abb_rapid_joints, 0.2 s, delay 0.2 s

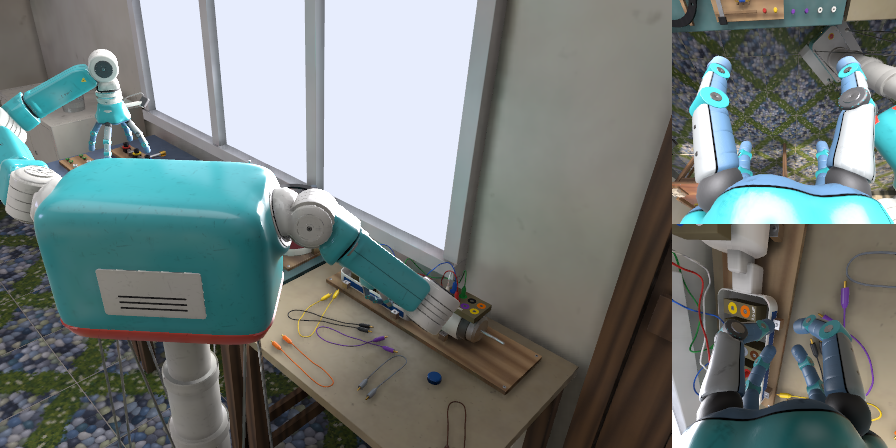R joints -8 54 -19 129 18 -103 -64, 281 -459 125, 16 -45 -88, -11 88 -47, 31, tips 0 -23 123, 23 0 123, 0 22 123, -23 0 123. L joints 79 62 -41 108 -77 115 -24, 406 259 474, 1 0 -100, 0 -100 0, 126, tips 0 73 123, 73 0 123, 0 -73 123, -73 0 123. Torso joints 568. Base. Camera -930 -368 1046, 86 4 -50, 5 -100 2
T_ROB_R: MoveAbsJ [-8.0,53.6,-18.8,129.3,18.0,-102.8,-63.7], vmax, fine, tool0;
T_ROB_R: g_MoveTo 31.5;
T_ROB_R: Set_thumb [0.0,-22.7,123.4];
T_ROB_R: Set_index [22.8,0.0,123.0];
T_ROB_R: Set_middle [0.0,22.2,123.3];
T_ROB_R: Set_ring [-22.5,0.0,123.2];
T_ROB_L: MoveAbsJ [78.5,62.2,-41.3,108.0,-76.6,115.2,-24.0], vmax, fine, tool0;
T_ROB_L: g_MoveTo 126.1;
T_ROB_L: Set_thumb [0.0,72.7,123.1];
T_ROB_L: Set_index [72.8,0.0,123.1];
T_ROB_L: Set_middle [0.0,-72.8,123.1];
T_ROB_L: Set_ring [-72.8,0.0,123.1];
Set_torso [568.1];
Set_base [0.0,0.0,0.0];

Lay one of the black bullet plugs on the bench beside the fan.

T_ROB_R: MoveAbsJ [15.5,50.9,-47.2,116.0,24.3,-115.1,-64.9], vmax, fine, tool0;
T_ROB_R: g_MoveTo 31.8;
T_ROB_R: Set_thumb [0.0,-22.8,123.4];
T_ROB_R: Set_index [23.1,0.0,123.1];
T_ROB_R: Set_middle [0.0,22.5,123.0];
T_ROB_R: Set_ring [-22.3,0.0,122.9];
T_ROB_L: MoveAbsJ [78.6,62.1,-41.4,107.8,-76.6,115.3,-24.1], vmax, fine, tool0;
